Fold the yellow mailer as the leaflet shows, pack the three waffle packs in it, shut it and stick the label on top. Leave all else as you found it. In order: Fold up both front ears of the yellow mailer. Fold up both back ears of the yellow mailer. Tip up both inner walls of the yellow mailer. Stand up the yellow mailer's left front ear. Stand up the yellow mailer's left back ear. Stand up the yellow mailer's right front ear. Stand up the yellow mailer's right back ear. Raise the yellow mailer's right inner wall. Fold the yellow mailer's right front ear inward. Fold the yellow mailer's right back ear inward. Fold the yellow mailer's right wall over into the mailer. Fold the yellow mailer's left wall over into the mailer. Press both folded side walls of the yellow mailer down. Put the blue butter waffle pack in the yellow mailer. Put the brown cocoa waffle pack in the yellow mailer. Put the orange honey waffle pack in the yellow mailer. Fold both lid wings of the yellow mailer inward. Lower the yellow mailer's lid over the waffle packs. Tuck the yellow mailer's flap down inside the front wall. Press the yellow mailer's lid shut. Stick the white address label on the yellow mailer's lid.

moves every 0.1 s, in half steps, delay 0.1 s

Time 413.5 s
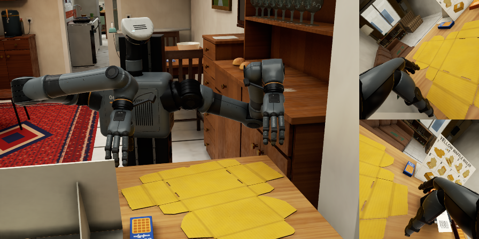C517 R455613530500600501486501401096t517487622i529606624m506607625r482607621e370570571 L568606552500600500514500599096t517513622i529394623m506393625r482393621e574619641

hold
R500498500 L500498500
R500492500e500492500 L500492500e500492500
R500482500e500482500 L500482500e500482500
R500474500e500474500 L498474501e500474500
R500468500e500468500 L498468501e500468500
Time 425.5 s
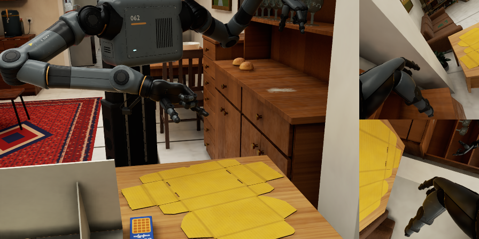C517 R497590517551564442578494562071t517487622i529605624m506544575r487540567e371546551 L608531640500600500446500584071t517513622i529395623m506456575r487460567e553544712

R415600568569522539500e473488523
R423576571563518535500e478486519
R433556569556516529500e482488517
R444542564548512526500e484490514
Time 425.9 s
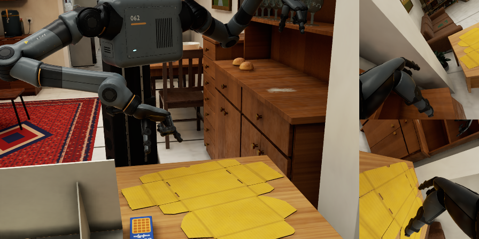C517 R480609533525593474588489546071t517487622i529605624m506544575r487540567e365543556 L608531640500600500446500584071t517513622i529395623m506456575r487460567e553544712

R452530558541510523500e489490510
R461518549533508518500e491490509
R470512540526506514500e494492505
R480508529518504509500e497496504
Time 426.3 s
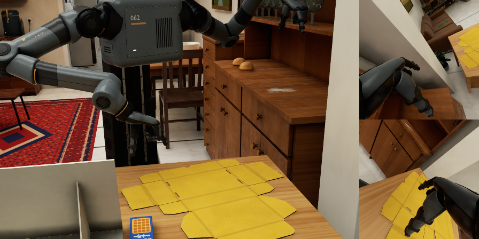C517 R471613544512599496592491539071t517487622i529605624m506544575r487540567e363541558 L608531640500600500446500584071t517513622i529395623m506456575r487460567e553544712

R488504517511502506500e498498501
hold
hold
hold
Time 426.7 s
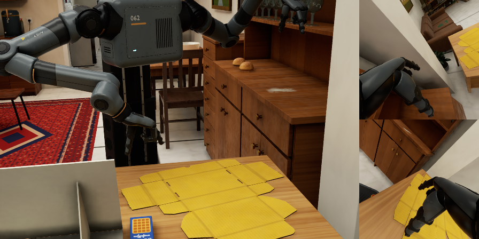C517 R469614548508600503593491537071t517487622i529605624m506544575r487540567e362541558 L608531640500600500446500584071t517513622i529395623m506456575r487460567e553544712

hold
R500502500t500502500i500496501 L484520485500512500500t500498500i499504501
Rt500507502i499488502 L469542471498524501500t500493502i499512502
R500502500t500512502i499484499 L459554460498532501500t500488502i499516499
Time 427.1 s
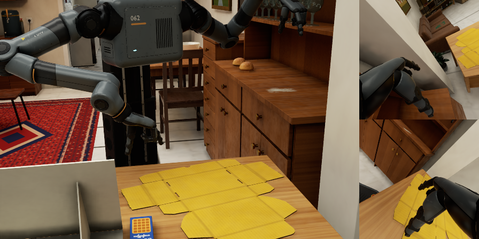C517 R469614548508600503593491537066t517489622i528600625m506544575r487540567e362541558 L605536637500600500453500588067t517511622i528400625m506456575r487460567e552546712

R499502498t500514501i499487496 L456558457498536501500t500486501i499513496
Ri499489489 L453560456498536501500i499511489
R500502500i500490486 L453560456496536502500i499510486
R498502501t500503495i500496493 L453560456496536502500t500497496i500504493
